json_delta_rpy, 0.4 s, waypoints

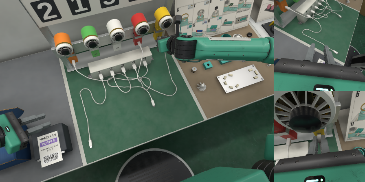R 689 -210 135, 76 0 -65, 0 -100 0, 11. L 471 324 182, 26 -72 -64, -94 -34 1, 27. Base. Camera 253 84 766, 34 -15 -93, -34 -94 3

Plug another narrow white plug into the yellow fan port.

{"right": {"position": {"x": 10.4, "y": -0.4, "z": 0.1}, "rotation": {"roll": 0.0, "pitch": -0.4, "yaw": 0.0}, "grip": 0.00}, "left": {"position": {"x": 0.9, "y": 0.3, "z": -0.6}, "rotation": {"roll": 0.0, "pitch": 0.1, "yaw": 0.1}}, "base": {"forward": 0.2, "left": -0.2, "turn_left": 0.0}}
